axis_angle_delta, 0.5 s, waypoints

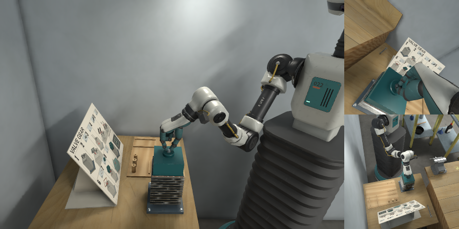R 507 -294 246, 4 0 -100, 81 -58 3, 0, tips 13 38 124, 16 57 125, 7 44 69, -10 42 62, -22 41 56. Base. Camera 942 199 698, -60 -68 -43, -77 63 8

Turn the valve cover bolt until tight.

position: 0.1 0.1 -0.1; rotation: 0.32 -0.95 0.01 0.1; gripper: 0.4; thumb: -0.2 -0.4 0.0; index: 0.4 0.5 0.0; middle: 0.0 0.0 -0.1; ring: 0.0 0.0 0.0; little: 0.0 0.0 -0.1
base: 0.0 0.0 0.0
